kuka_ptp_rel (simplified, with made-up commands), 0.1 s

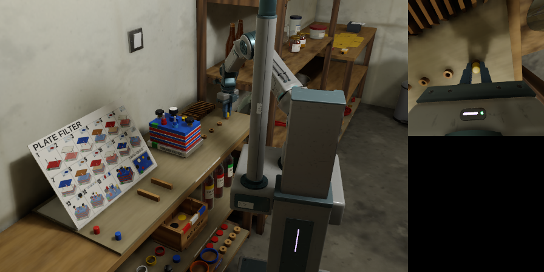R joints -41 56 -11 75 12 49 -32, 577 355 38, 1 1 -100, 85 -52 0, 18. Torso joints 528. Base. Camera -1087 77 833, 85 20 -48, 23 -97 0

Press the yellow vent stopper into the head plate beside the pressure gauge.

PTP_REL {A1 -0.04, A2 -0.37, A3 -0.06, A4 0.02, A5 -0.07, A6 0.33, A7 0.05}
GRIP(0.4)
